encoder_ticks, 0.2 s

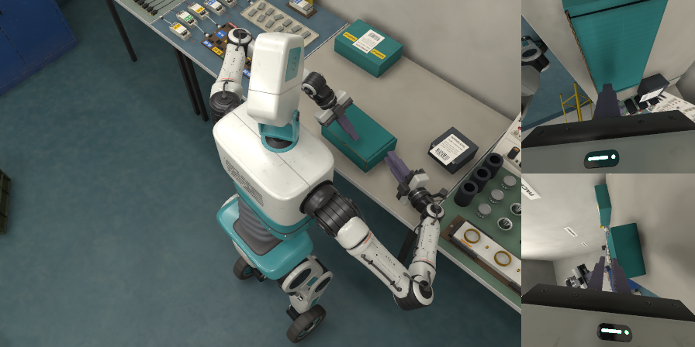R joints 13 57 -39 101 -32 42 -173, 444 -117 104, 31 95 -11, -34 0 -94, 16. L joints 82 48 -95 124 -108 47 -13, 413 25 111, 22 -57 -79, 97 2 26, 0. Torso joints 379. Base. Camera -377 -614 1556, 27 44 -86, 77 -63 -9
2198,2693,1610,3196,1681,2520,80,16,2980,2593,967,3464,818,2582,1899,0,379,0,0,2048

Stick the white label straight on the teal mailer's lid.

2186,2700,1628,3204,1669,2507,91,16,2995,2579,968,3450,838,2605,1897,0,380,0,0,2048
